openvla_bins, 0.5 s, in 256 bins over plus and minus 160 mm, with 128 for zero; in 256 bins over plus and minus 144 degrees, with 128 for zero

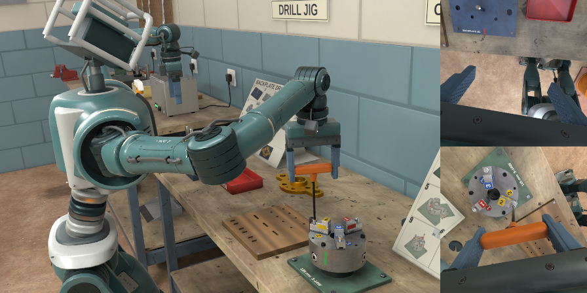R 206 62 1046, 8 95 31, -100 9 0, 83. L -150 -166 1583, 8 95 30, 25 28 -93, 110. Base. Camera 628, -7 -95 -31

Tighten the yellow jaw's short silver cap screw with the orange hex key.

128 128 128 133 181 145 170 128 128 128 128 128 128 255 128 128 128
